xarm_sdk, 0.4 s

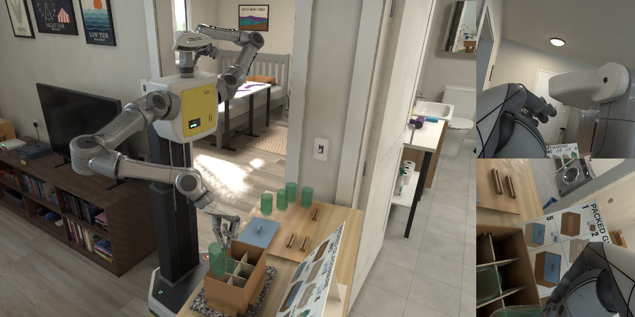R 645 -431 228, 26 -30 -92, 68 74 -5, 0, tips 17 43 135, 18 55 136, 7 48 68, -11 47 60. L 52 90 679, 36 -80 -48, -88 -11 -47, 104, tips 9 10 133, 25 -112 135, 6 -113 135, -11 -113 131. Camera 1196 -1059 904, -57 71 -41, 78 63 0
right.set_servo_cartesian([645.4, -431.4, 228.3, -177.2, 23.0, 138.6])
right.set_gripper_position(0)
right.move_thumb(17.2, 42.8, 135.0)
right.move_index(18.0, 55.1, 135.6)
right.move_middle(6.9, 48.5, 67.7)
right.move_ring(-10.8, 46.8, 60.3)
left.set_servo_cartesian([52.3, 90.1, 678.9, -135.9, -47.6, -118.3])
left.set_gripper_position(850)
left.move_thumb(8.8, 10.0, 133.1)
left.move_index(24.9, -112.4, 134.9)
left.move_middle(6.5, -112.6, 135.3)
left.move_ring(-11.4, -113.2, 131.3)

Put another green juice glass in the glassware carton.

right.set_servo_cartesian([644.8, -428.8, 194.5, -176.1, 23.3, 139.0])
right.move_thumb(22.2, 78.6, 117.9)
right.move_index(24.7, 22.6, 117.9)
right.move_middle(6.9, 48.0, 68.1)
right.move_ring(-10.8, 46.2, 60.6)
left.set_servo_cartesian([52.5, 90.5, 678.8, -135.9, -47.6, -118.3])
left.move_thumb(8.8, 9.9, 133.1)
left.move_middle(6.5, -112.5, 135.3)
